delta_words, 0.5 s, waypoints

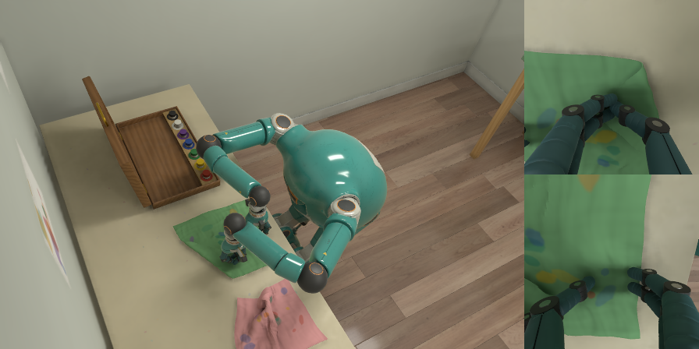R 84 1535 937, -3 100 -5, 88 5 47, 45, tips 0 -32 146, 12 30 146, -12 30 146. L 13 1537 834, 1 100 0, -89 1 -45, 0, tips 0 6 144, 12 -1 146, -12 -1 146. Base. Camera 1554, 6 78 62, 100 -8 0

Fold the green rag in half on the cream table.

R left 1 down 4 near 1 tipleft 1 open 4t500500500i500504502m500502501 L left 25 down 3 near 34 tipaway 0t500497498i500502499m500503499 B500500500
